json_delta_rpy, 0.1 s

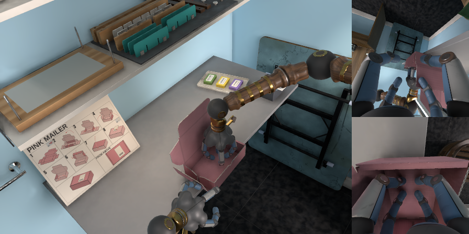R 730 -63 921, 0 0 -100, -71 70 0, 40, tips 0 -29 179, 30 0 179, 0 30 179, -30 1 179. L 613 177 994, 11 -81 -57, 44 56 -71, 79, tips 0 50 179, 50 0 179, 0 -49 179, -49 0 178. Base. Camera 219 594 1940, 56 -48 -67, -73 -67 -13

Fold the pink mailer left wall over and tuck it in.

{"right": {"grip": 0.24}, "left": {"position": {"x": 1.2, "y": -3.9, "z": 0.7}, "rotation": {"roll": 0.4, "pitch": -1.6, "yaw": -1.7}, "ring": {"ring_x": 0.3, "ring_y": -0.3, "ring_z": 1.0}}}
